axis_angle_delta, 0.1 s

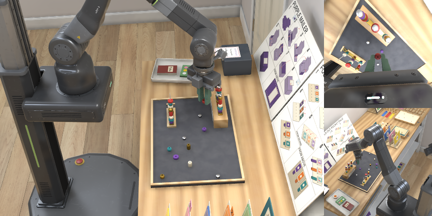R 546 -141 132, 1 0 -100, 78 -62 0, 18. Camera 597 -1517 1244, -11 76 -64, 99 9 -6

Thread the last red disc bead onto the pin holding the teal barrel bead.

position: -4.4 2.8 0.2; rotation: 0.03 0.17 0.98 3.0; gripper: 0.0
